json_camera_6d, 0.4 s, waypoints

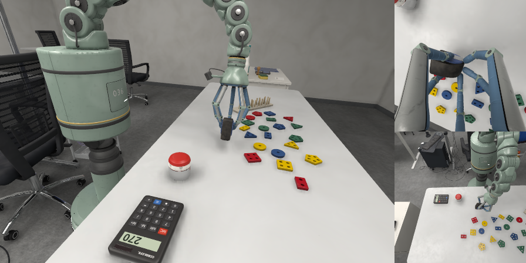R 110 -24 690, -9 96 25, 76 -9 65, 30, tips 0 -33 190, 20 -7 187, 6 9 184, -12 17 187, -31 -10 190. Camera 365, 4 -89 -45
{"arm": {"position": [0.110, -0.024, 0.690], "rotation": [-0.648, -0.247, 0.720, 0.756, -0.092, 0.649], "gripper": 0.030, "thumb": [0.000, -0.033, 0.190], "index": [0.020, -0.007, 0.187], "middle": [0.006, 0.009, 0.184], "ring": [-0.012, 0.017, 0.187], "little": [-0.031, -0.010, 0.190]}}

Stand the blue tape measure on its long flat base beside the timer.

{"arm": {"position": [0.099, -0.051, 0.672], "rotation": [-0.466, -0.285, 0.838, 0.860, -0.368, 0.353], "gripper": 0.015, "thumb": [0.000, -0.015, 0.185], "index": [0.008, -0.005, 0.183], "middle": [0.005, 0.006, 0.183], "ring": [-0.007, 0.006, 0.183], "little": [-0.006, -0.004, 0.182]}}
